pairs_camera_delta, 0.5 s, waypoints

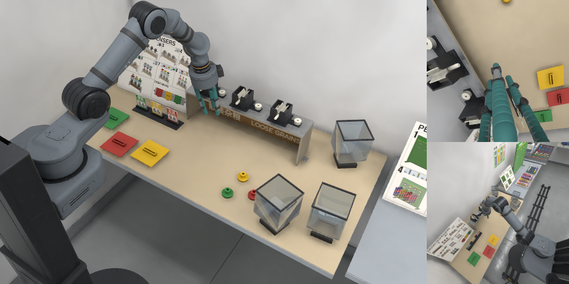R -5 -129 1543, 18 67 72, -22 74 -63, 40. Base. Camera 1164, -1 -72 -69

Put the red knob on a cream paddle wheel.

position x=+62 y=+106 z=-41 rotation rx=-0.6 ry=+29.8 rz=+25.5 | base forward=+0 left=+0 turn_left=+0.0
